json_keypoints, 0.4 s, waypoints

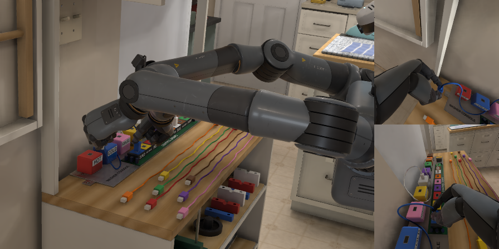R 626 78 60, 64 -8 -76, -34 -92 -20, 0, tips 18 39 122, 24 54 124, 6 44 73, -13 40 65. L 631 309 145, 26 -59 -76, -76 -61 21, 2, tips 12 -32 123, 24 -55 125, 6 -45 63, -14 -43 56. Base. Camera 162 1356 607, 24 -91 -34, -95 -29 8
{"right": {"points": [549.5, 87.7, 151.4, 629.9, 87.6, 61.8, 623.0, 69.3, 57.9], "thumb": [17.5, 38.7, 122.5], "index": [24.2, 54.4, 123.8], "middle": [5.6, 43.7, 72.9], "ring": [-13.2, 40.4, 64.8]}, "left": {"points": [599.8, 379.4, 237.0, 622.9, 302.0, 147.6, 639.4, 315.2, 143.0], "thumb": [12.1, -32.1, 123.2], "index": [24.2, -55.2, 125.1], "middle": [5.6, -45.1, 63.3], "ring": [-13.6, -43.1, 56.0]}, "base": [0.0, 0.0, 0.000]}

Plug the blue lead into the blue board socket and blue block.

{"right": {"points": [548.0, 90.3, 143.6, 627.5, 90.6, 53.2, 620.6, 72.2, 49.3], "thumb": [19.4, 59.0, 114.4], "index": [22.1, 34.0, 113.9], "middle": [5.6, 43.7, 68.3], "ring": [-13.2, 40.4, 60.4]}, "left": {"points": [601.4, 379.5, 236.0, 624.9, 302.5, 146.4, 640.1, 314.7, 142.1], "thumb": [20.5, -54.4, 115.9], "index": [22.2, -33.5, 114.3], "middle": [5.6, -45.2, 63.3], "ring": [-13.4, -43.2, 56.0]}, "base": [0.0, 0.0, 0.001]}
